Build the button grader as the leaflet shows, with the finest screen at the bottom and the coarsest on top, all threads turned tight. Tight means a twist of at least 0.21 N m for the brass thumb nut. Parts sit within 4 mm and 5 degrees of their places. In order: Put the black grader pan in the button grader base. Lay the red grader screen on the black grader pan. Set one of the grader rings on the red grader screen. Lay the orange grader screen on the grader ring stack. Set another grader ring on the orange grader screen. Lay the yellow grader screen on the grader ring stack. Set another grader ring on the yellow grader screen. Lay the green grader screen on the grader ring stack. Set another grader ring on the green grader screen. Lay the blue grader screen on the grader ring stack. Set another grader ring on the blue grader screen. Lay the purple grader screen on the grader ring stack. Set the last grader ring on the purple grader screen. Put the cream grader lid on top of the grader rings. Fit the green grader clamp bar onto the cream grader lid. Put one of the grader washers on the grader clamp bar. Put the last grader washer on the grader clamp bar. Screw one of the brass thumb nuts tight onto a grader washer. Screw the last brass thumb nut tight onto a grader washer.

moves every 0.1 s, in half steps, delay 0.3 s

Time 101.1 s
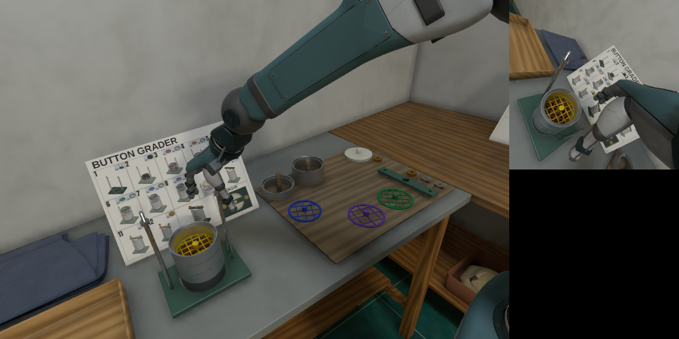C531 R466591376499600500418499557096t515488623i521599626m504602625e556501317

R608506547500522500500i500488500m500488500
R609510547499522498500t500504498i500488500m500488500
R609514547499524498500t500509499i500488500m500488500
R609516547500526500500t500511500i500495500m500489500
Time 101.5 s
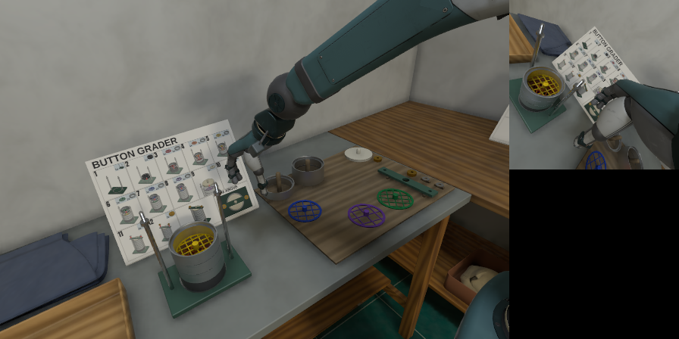C531 R487590384499600500428499569067t515503625i521585625m504586625e567497313

R608518547502526499500t500512500i500495500m500495500
R608522547501526497500t500512500i500497500m500496500
R609524547499526498500t500503500i500499500m500499500
R609524547499526498500t500504499i500495499m500496499
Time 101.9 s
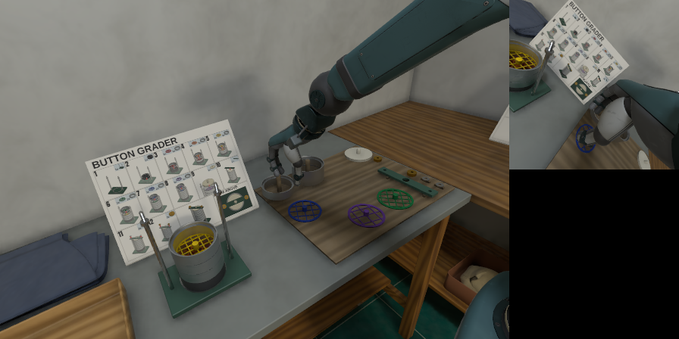C531 R509592393499600500441500581045t515513624i521573625m504572625e574496311

R609524547502528499500t500504500i500499500m500499500
R609528545502528499500
R609530545499528498500t500502500i500499500
R609530545499526498500t501509498i500494498m500497499
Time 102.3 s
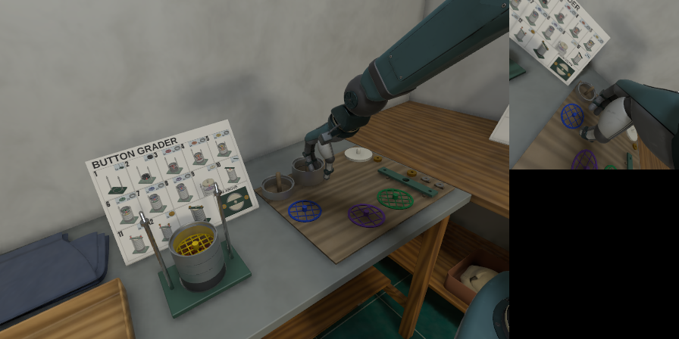C531 R530597401500600500457500590033t515520624i521568625m504569625e577495311

R609532545501526497500t500501500i500501500m500501500
R609536545502526499500
R608540543502526499500
R605544542500524500500
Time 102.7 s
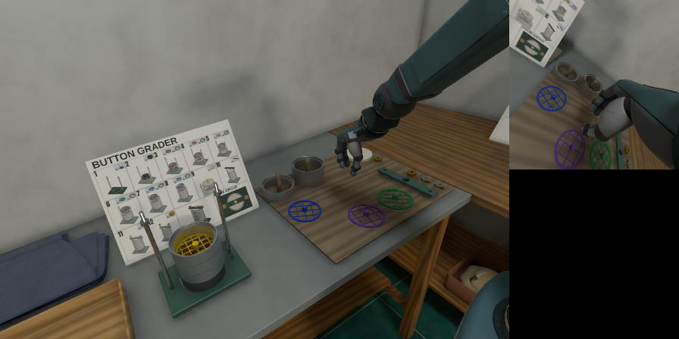C531 R550603410500600499475500597025t516527623i521565624m504567625e579496315

R602548541499524498500
R600556540499522498500
R591566535502520499500
R574574527502516499500
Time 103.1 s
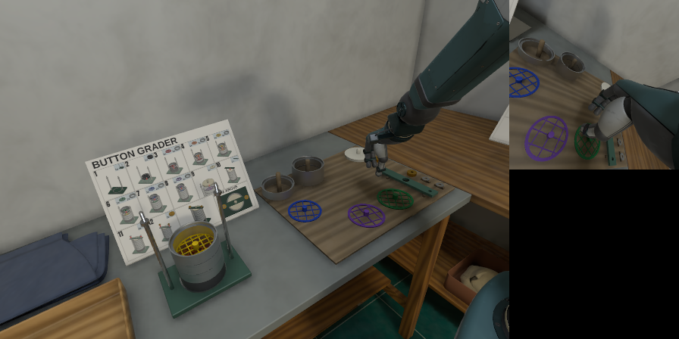C531 R571611418500600500493500600030t515525624i521569625m504570625e581498324

R553576520502510499500
R529564511
R513544505
R504522500
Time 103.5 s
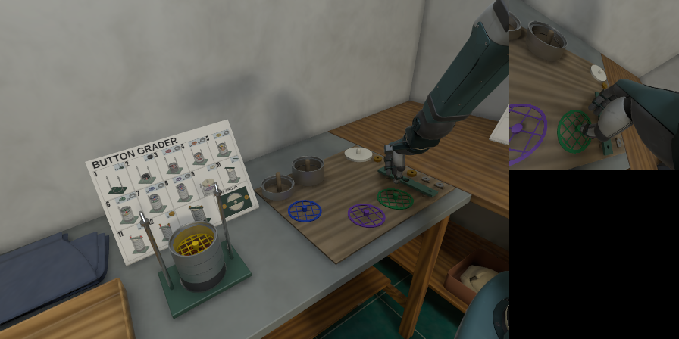C531 R587624425499600500506500600030t515525624i521569625m504570625e585504337

R502508499500500500500
R502500499
hold
R500506500
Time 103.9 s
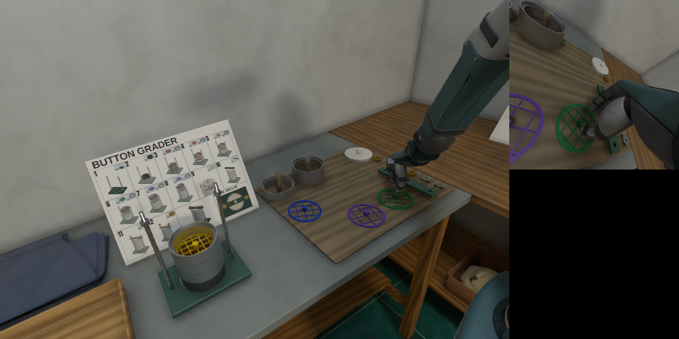C531 R589632426500600500507500600030t515525624i521569625m504570625e587508345

R501522502
R501536502t500504500i500495500m500496500
R501542502
R500534500t500499500i500499500m499500500
R500518500t500504499i500498499m500499499
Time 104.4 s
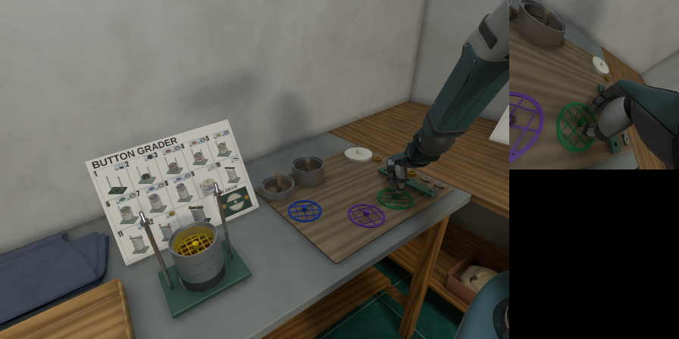C531 R589634426500600500507500600030t515525624i521569625m504570625e587509346

Rt499500500i500499500m500500501
Rt500505499i500496499m500498500
Rt500502501i500497501m500496501
Rt500503501i500497501m500495500
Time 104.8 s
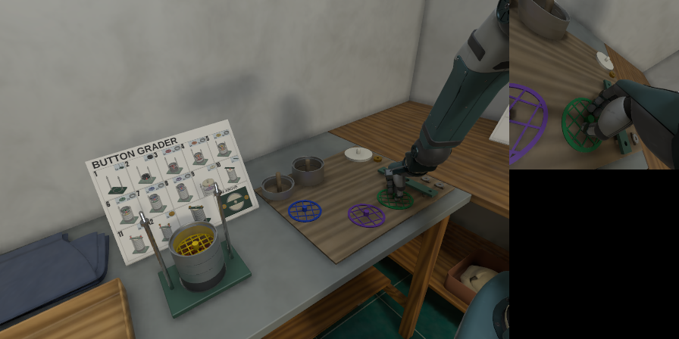C531 R590641426500600500507500600025t515527624i521566625m504567625e588513351

Rt500502501i500497501m500495500
Rt500504500i500494500m500494500
Rt500505500i500493500m500495500
Rt500505500i500493500m500495500
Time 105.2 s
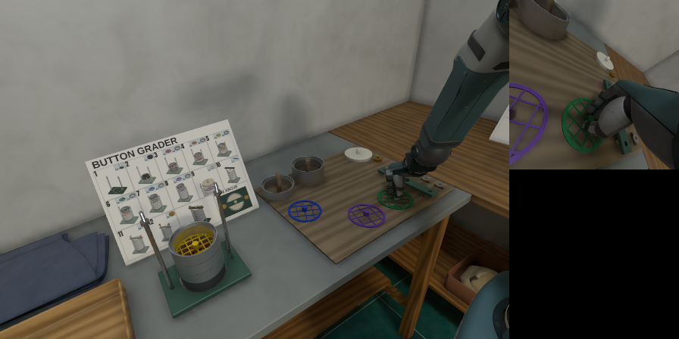C531 R590641426500600500507500600018t515531624i521562626m504563626e588513351

Rt500500499i500498499m500494500
Rt500505498i500495498m500498499
Rt501511497i500493497m500498498
Rt501513496
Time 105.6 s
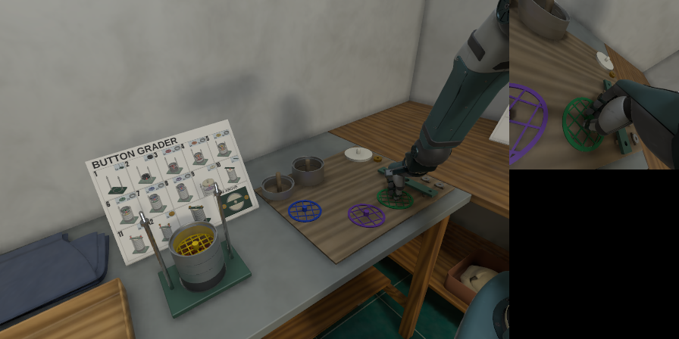C531 R590640426500600500507500600009t515533625i521557627m504558626e588513351

Rt501512497
Rt501510497m500497498
Ri499493497m501496498
hold
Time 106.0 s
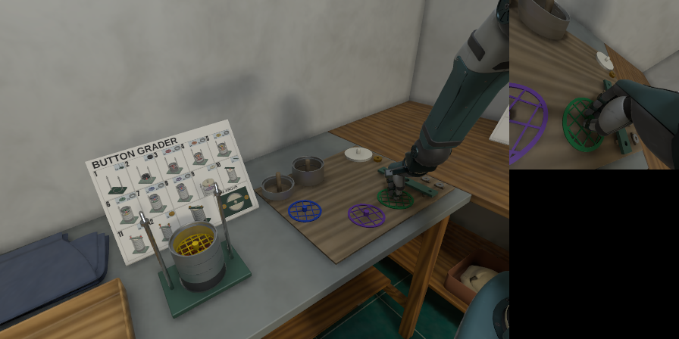C531 R590641426500600500507500600007t515534624i522555626m504557625e588513351

Rt501510497
R500492500i499493498
R497474499t501511497
R489454494500498500500
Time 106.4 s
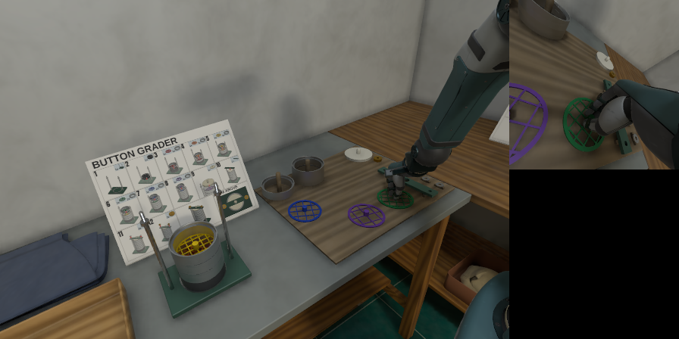C531 R590641426500600500507500600007t515535624i522555625m504557625e588513351

R470434487500494500500m500495498
R449422480500488500500t502512496i499492497
R430422473500484500500
R419430467500482500500t502513496i499491497
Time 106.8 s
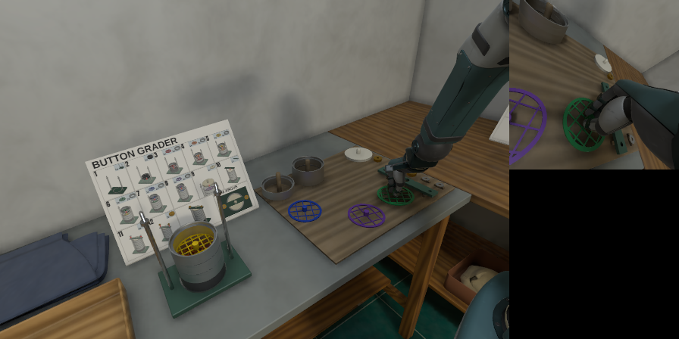C531 R589636426500600500507500600007t515535624i521555626m504557625e587510348

R412436466498480501500
R406440464498478501500
R404444463500476500500
R403448461500476500500
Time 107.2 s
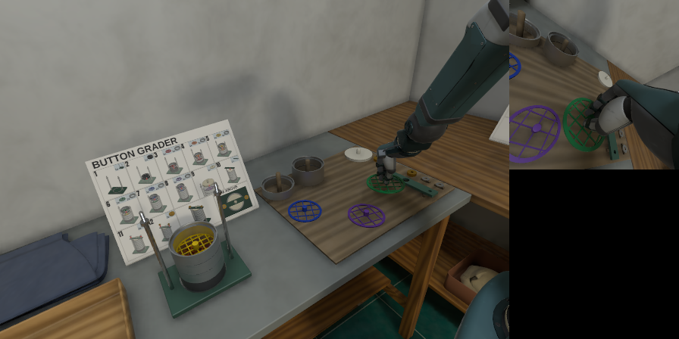C531 R576620421500600501496499600006t515535624i521555626m504557625e583502333

R401450462498476501500
R398452461498476501500
R397452462498474501500
R396454460500474500500
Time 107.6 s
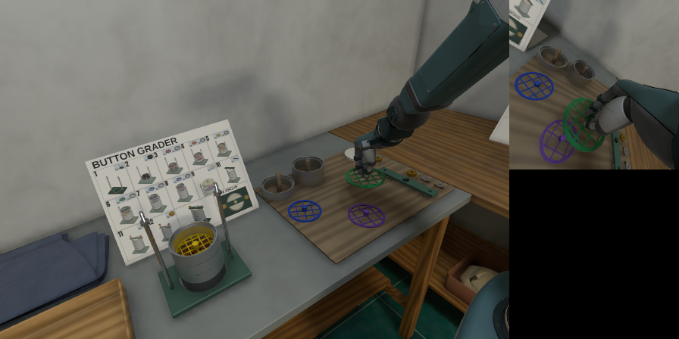C531 R558608413501600501480499598006t515535624i521555626m504557625e580497320

R396456460501474502500
R395456458499474503500
R395458458498474501500
R395458458498474501500
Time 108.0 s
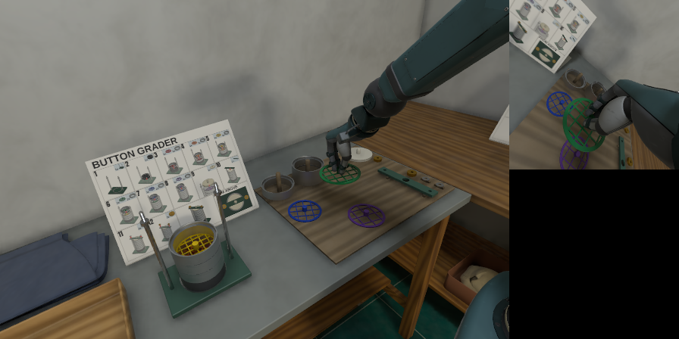C531 R538598405501600500463500593006t515535624i521555626m504557625e578496312

R395460458501474502500
R394460456501476502500
R394460456498476501500
R392460457498476501500
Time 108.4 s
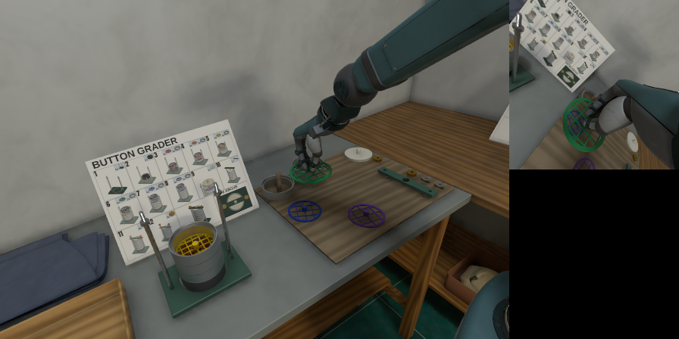C531 R518590397501600500446500584006t515535624i521555626m504557625e578495308

R392462457498478501500
R394464456499478503500
R394466456501478502500
R393470454501478502500
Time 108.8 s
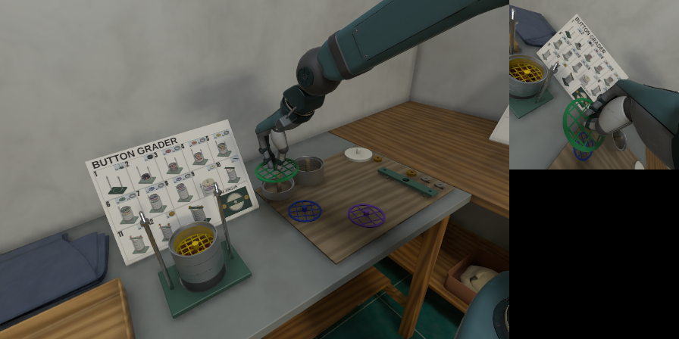C531 R498581388501600500432500574006t515535624i521555626m504557625e574495309

R393474454500480500500
R393484454498482501500
R396498455498482501500
R406514459501484502500
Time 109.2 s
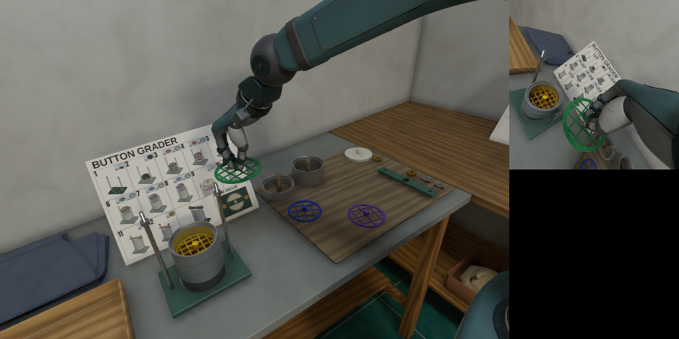C531 R477574380500600500422500562006t515535624i521555626m504557625e568497312

R428534467501488502500
R452558478501492502500
R474582488
R489598494
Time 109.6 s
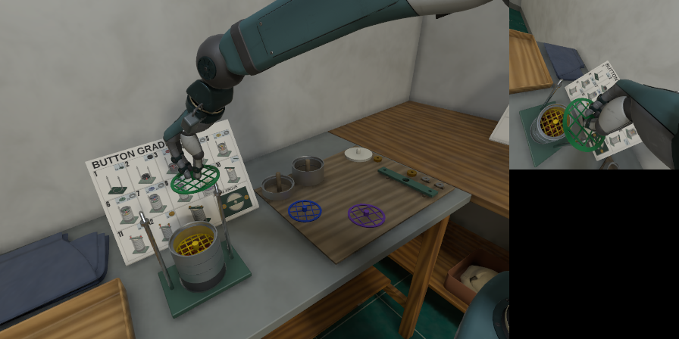C531 R456573372501600500414501551006t515535624i521555626m504557625e556501315

R497602497
R499592498
R502570499500500500500
R502544499
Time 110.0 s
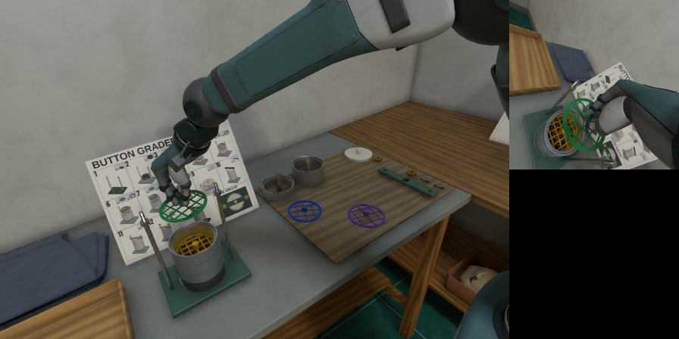C531 R449589369500600500412500548006t515535624i521555626m504557625e549504318

R501520502
R500508500
R500500500
hold
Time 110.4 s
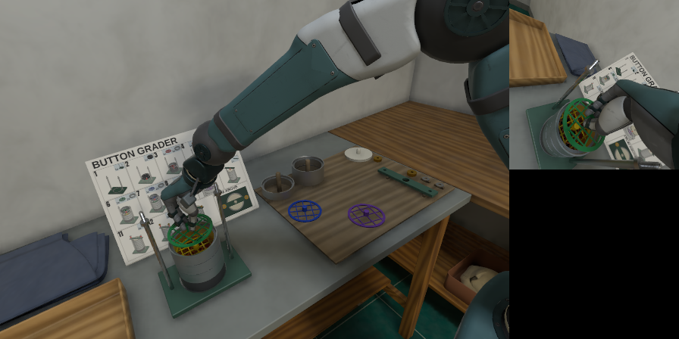C531 R449604368500600500412500548006t515535624i521555626m504557625e544508321

hold
hold
R500502500
R500506500499504503500
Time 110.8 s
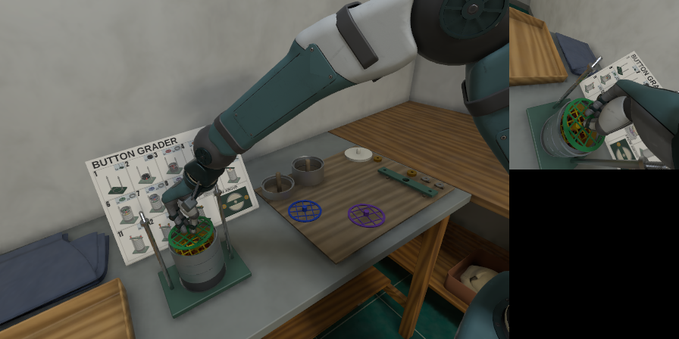C531 R449605368500600500412500548006t515535624i521555626m504557625e543508321

R501510502498506505500
R501512502
R500512500499504503500
R500512500
R502512499t503513496i499491496
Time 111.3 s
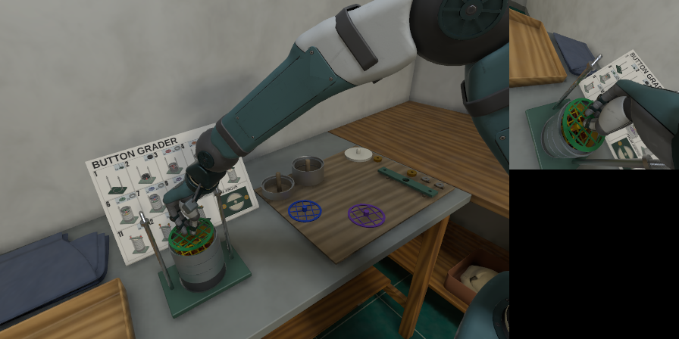C531 R449606369498600499414499550006t515535624i521555626m504557625e543508321

R500512500
R500512500
R500510500
R500506500t502509498i499494498m500496499
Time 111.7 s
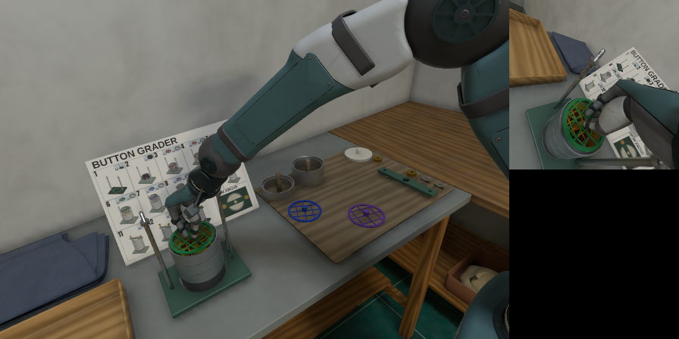C531 R449609368497600499414498552006t515535624i521555626m504557625e542509322

R500502500t502509497
hold
hold
R500500500t501505499i500496499m500498499
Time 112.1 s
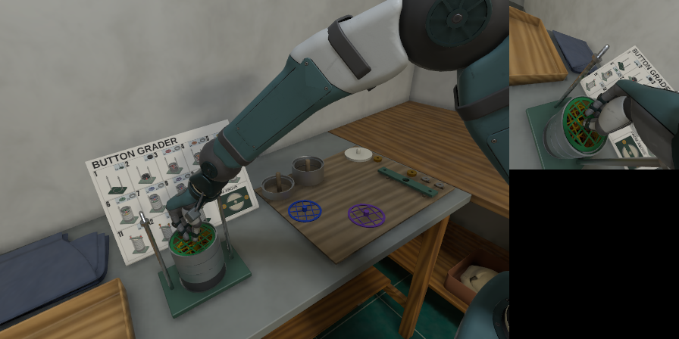C531 R449610368497600499414498551007t516535625i521555626m504557625e541509322

Rt500501500i500499500m500500499
Rt500498500i500502500m500502500
Rt500496500i500504500m500504500
Rt500491500i500512499m500510500
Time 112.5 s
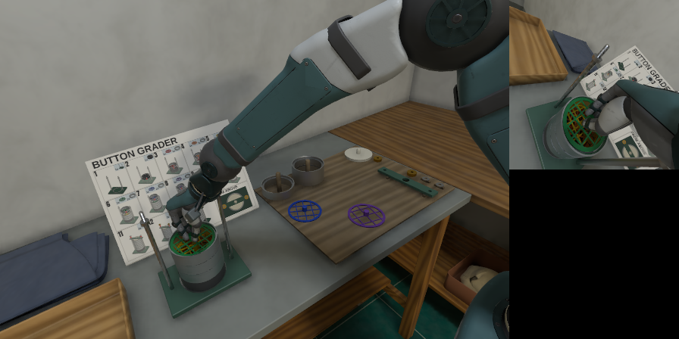C531 R449610368497600499414498551007t516534624i521556626m504557626e541509322

Rt499493500
Rt499497500i500507500m500505500
Ri500501500
R500490500
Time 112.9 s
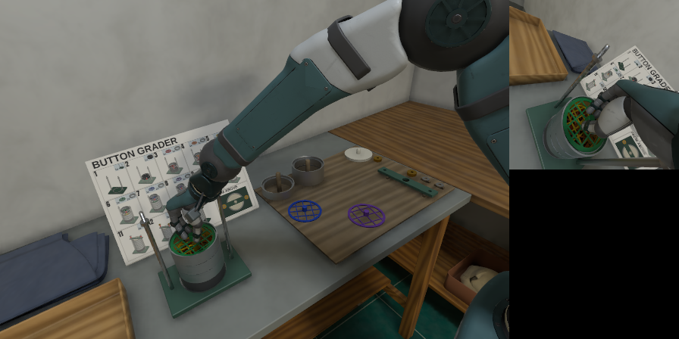C531 R449610368497600499414498551021t516528625i521563626m504564625e541509322

R500470500
R504446505t500490500i500510500m500510500
R512424512500504500500t500478500i500522500m500521500
R523416527500506500500t500468500i500532500m500528501
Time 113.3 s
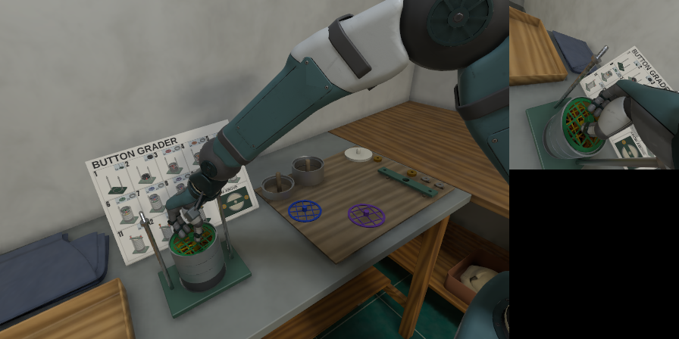C531 R449609368497600499414498551025t515527625i521567625m504567625e542509322

R539422546500510500500t500467497i500531497m500536497
R552436564499514498500t500470491i500531490m501530493
R561454575499518498500t499480491
R568472581499520498500t498488493m500511494
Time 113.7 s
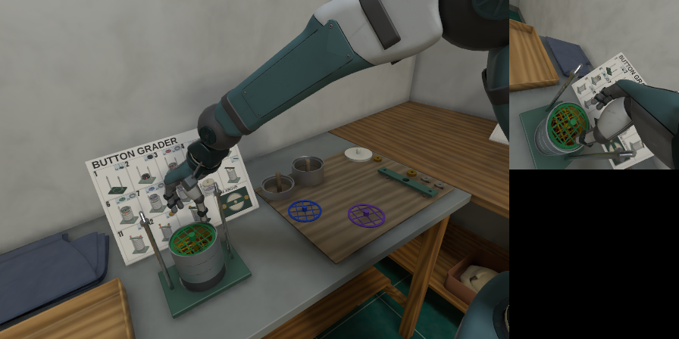C531 R452594372497600499416498554077t515501626i521594626m504591626e548505319

R572484586502520499500t499495497
R573494587502520499500t501498498
R574502589502520499500
R574506589499520498500
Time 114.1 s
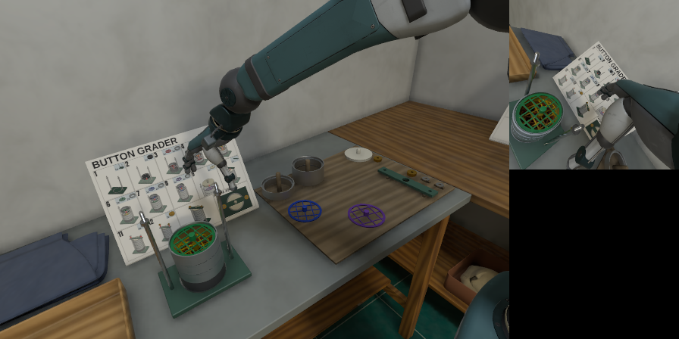C531 R465585387497600499424499565096t514476616i521618617m504617618e555502320

R574510589499520498500
R573514587502520499500
R573518587502520499500
R575520587502518499500
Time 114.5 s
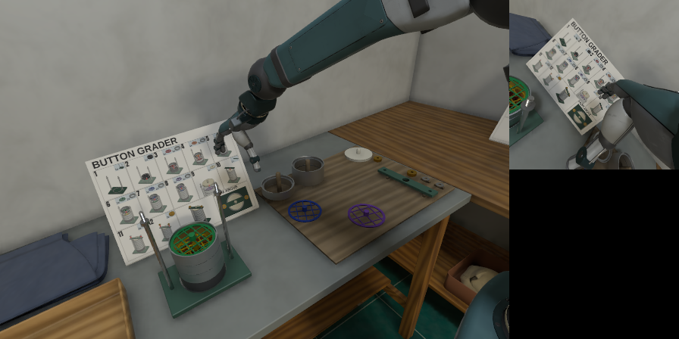C531 R479586405498600499434499575096t515475615i521619616m504619617e559502325

R575522587501518497500
R574524585499518498500
R572526586500518500500
R572530586502518499500
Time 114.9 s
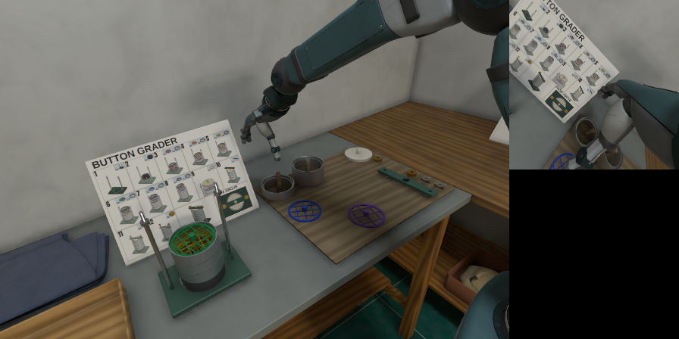C531 R494589423498600500445499583096t515475615i521619616m504619617e560505332

R572532584502516499500
R571534582502516499500
R570538580500516500500
R568546577500514500500
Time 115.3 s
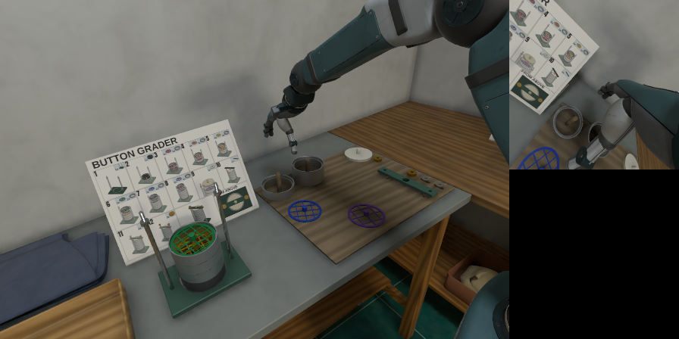C531 R508595440499600500456500590096t515475615i521619616m504619617e561509341

R565556574501512497500
R557566566502510499500
R546574552502508499500
R530572532500506500500
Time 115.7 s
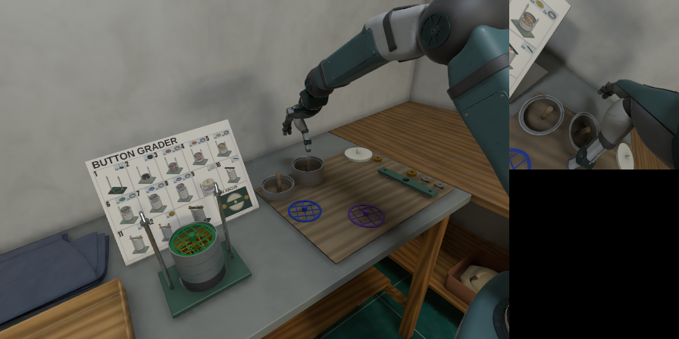C531 R522604456500600500466500594096t515475615i521619616m504619617e563517352

R516560515
R505538506
R503518501
hold
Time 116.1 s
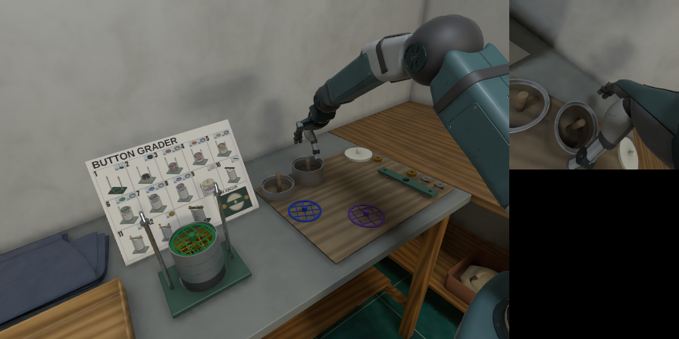C531 R530618466500600499471501596096t515475615i521619616m504619617e564527363

hold
hold
R500512500
R500526500
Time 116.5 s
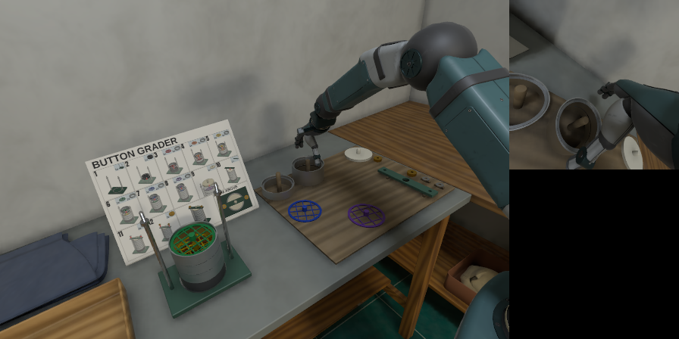C531 R530622466500600500471500596096t515475615i521619616m504619617e564529364

R500538500
R500542500t500502502i500495503m500495503
R499538498t500504503
R500530500t500504503
R500514500m501500500
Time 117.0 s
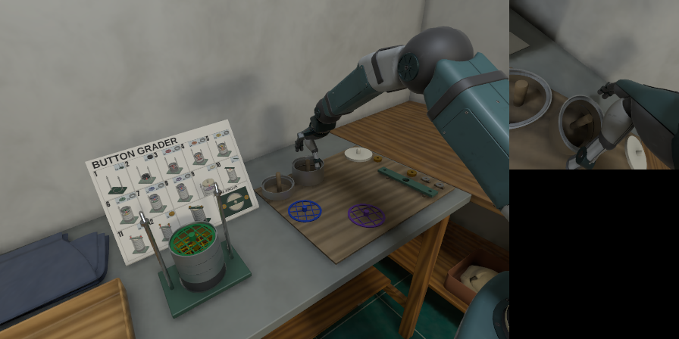C531 R530627466500600500471501596096t515475615i521619616m504619617e564531366

R500504500t500506502i500495502m500498500
Rt500501500i500499500m500500501
Rt500501500i500498501m500498501
Rt500498500i500498502m500497503
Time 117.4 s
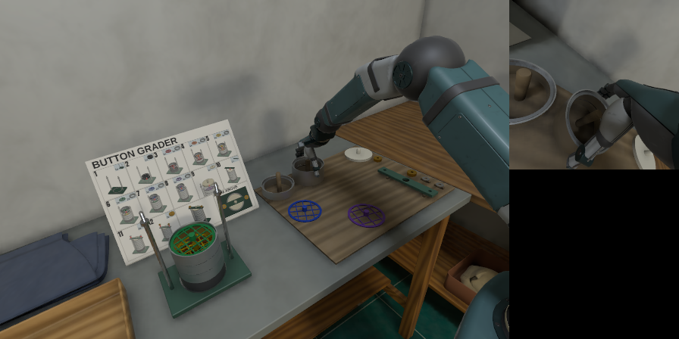C531 R530633466500600500471500596096t515479618i521614619m504615620e563534368

Rt500502502i500498502m500495503
Ri500496503m500495503
Rt500505503i500500499m500494502
Rt500501500m500495501
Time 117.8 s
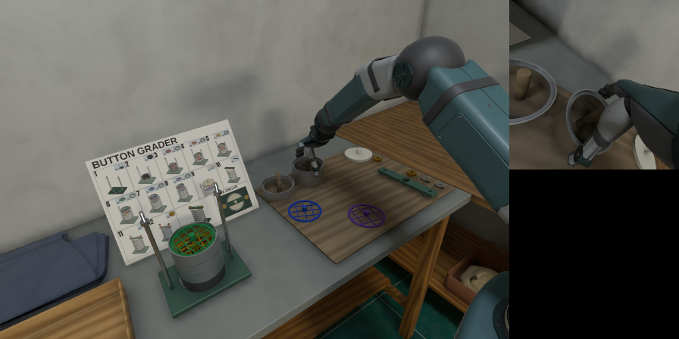C531 R530633466500600500471500596096t515481619i521611621m504613621e563534368

Rm500495501
R500504500500500500500
Ri500500499m500494500
Rt500507503i500491504m500497501
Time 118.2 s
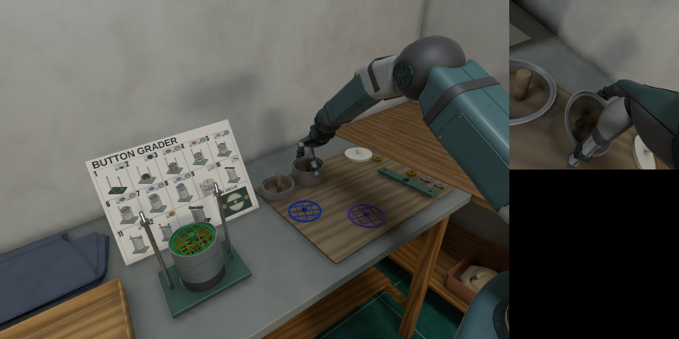C531 R530632466500600500471500596096t515480620i521612621m504606625e563534367

Rt500515504i500486505m500495501
Rt500523505i499482505m500493501
Rm500491501
Rt500519504i499483505m500490501
Rt499517504m501488501
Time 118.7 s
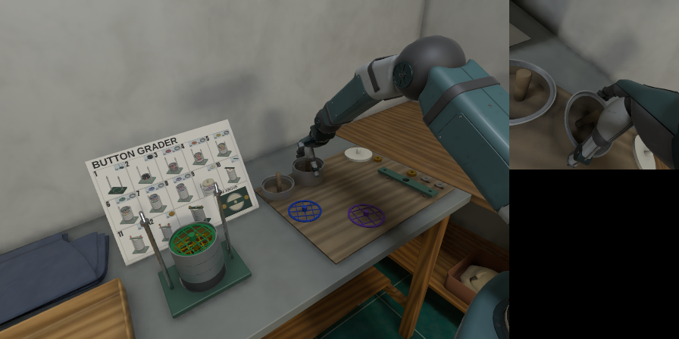C531 R530632466500600500471500596096t515482620i521609623m504604625e563534367

hold
hold
R500484500
R500462500
R499428498
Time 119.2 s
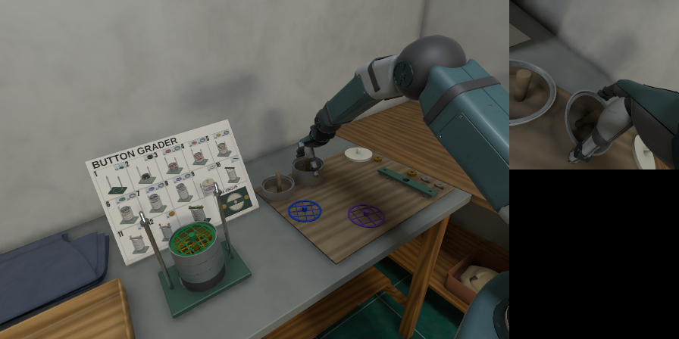C531 R530632466500600500471500596096t515484621i521609623m504605625e563534367

R495404494
R485394481500496500500
R472398469500494500500
R460408452500492500500
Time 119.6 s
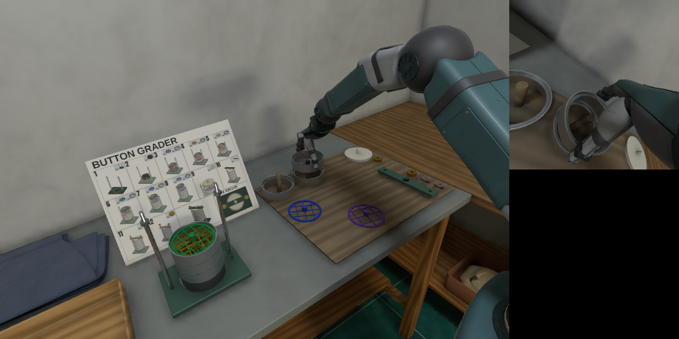C531 R530622466500600500471500596096t515484621i522608623m504605625e564530365

R451418441500490500500
R444428436500486500500
R439436429499486498500
R434444424497484499500
